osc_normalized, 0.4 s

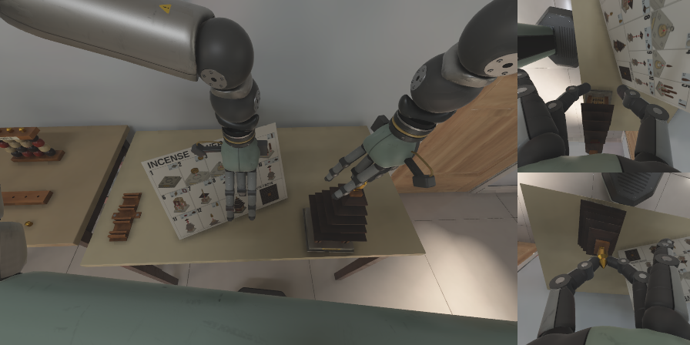R 410 -208 341, 0 5 -100, -36 93 5, 7, tips 0 -14 145, 23 84 143, 0 10 146, -23 78 145. L 404 69 304, 0 0 -100, 100 8 0, 39, tips 0 30 145, 23 -102 129, 0 -27 146, -23 -98 133. Base. Camera 125 7 741, 57 5 -82, 9 -100 0

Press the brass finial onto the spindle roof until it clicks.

[0.000, -0.010, -0.017, -0.003, 0.001, 0.014, 1.00, 0.000, 0.000, 0.000, 0.000, 0.000, 0.000, 0.000, 0.000, 0.000, 0.000, 0.000, 0.000, 0.002, -0.004, -0.001, 0.000, 0.000, 0.000, 0.38, 0.000, 0.000, 0.000, 0.000, 0.000, 0.000, 0.000, 0.000, 0.000, 0.000, 0.000, 0.000, 0.000, 0.000, 0.000]
